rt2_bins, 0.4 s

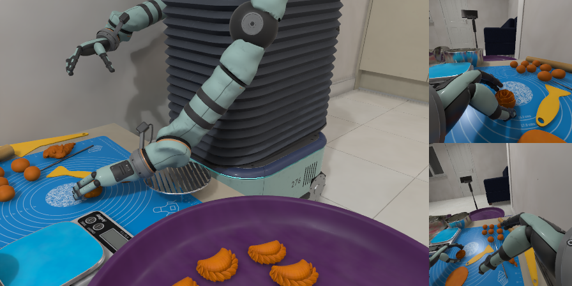R 386 -211 216, 34 73 -59, 92 -38 5, 81, tips 13 -10 103, 18 89 104, 3 90 105. L 521 12 18, 25 -70 -67, -97 -20 -15, 53, tips 13 -8 104, 18 -74 106, 4 -73 105. Camera 778 647 424, -64 -65 -42, -72 69 3

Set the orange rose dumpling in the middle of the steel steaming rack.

0 128 128 128 128 128 128 0 128 128 128 128 128 128 128 128 128 128 127 127 128 128 128 79 128 130 128 128 128 128 128 128 128
